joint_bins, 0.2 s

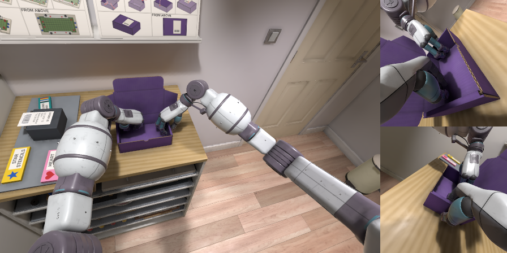R joints 80 20 -41 67 73 -81 -48, 859 -65 902, -2 0 -100, 23 97 0, 4, tips 21 55 152, 29 79 153, 6 80 153. L joints 89 25 -56 60 87 -64 -78, 941 96 909, 37 -2 -93, 4 100 0, 12, tips 21 -42 153, 30 -74 154, 6 -75 154. Torso joints 467. Base. Camera 330 243 1630, 52 -42 -74, -50 -86 14

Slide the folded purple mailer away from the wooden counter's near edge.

129 127 128 124 128 128 126 0 128 128 128 128 128 128 128 128 128 129 126 128 124 128 127 126 26 128 128 128 128 128 128 128 128 128 128 128 128 128
